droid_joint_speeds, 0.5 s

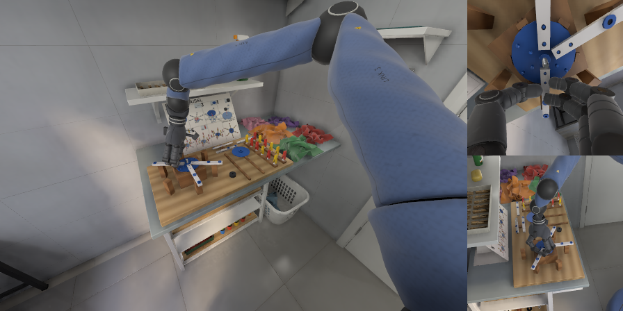R joints 118 14 -109 101 -59 27 16, 715 140 102, -4 23 -97, -97 23 9, 5, tips 0 -16 159, 15 15 161, -15 8 158. Torso joints 484. Base. Head -10 35. Camera 143 -18 516, 80 -14 -58, -17 -99 0

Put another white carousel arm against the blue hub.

[0.02, 0.00, 0.01, -0.01, -0.02, 0.03, 0.00, 0.72, 0.000, -0.041, 0.005, 0.000, 0.044, 0.009, 0.000, 0.051, 0.011, 0.000, 0.000, 0.000, 0.000, 0.00, 0.00]
